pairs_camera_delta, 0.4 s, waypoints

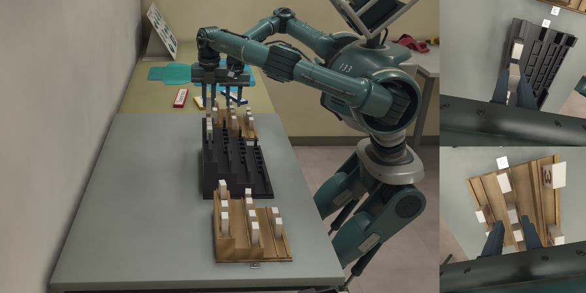R 51 -163 1753, -3 89 45, -100 -1 -5, 30. L -35 -141 1494, -2 89 45, 100 0 5, 15. Base. Camera 758, 2 -89 -45

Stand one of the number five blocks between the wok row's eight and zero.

R: position x=-2 y=+22 z=+11 rotation rx=+0.0 ry=+0.2 rz=-0.4 | L: position x=-1 y=+28 z=+15 grip=-15 | base forward=+0 left=+0 turn_left=+0.0
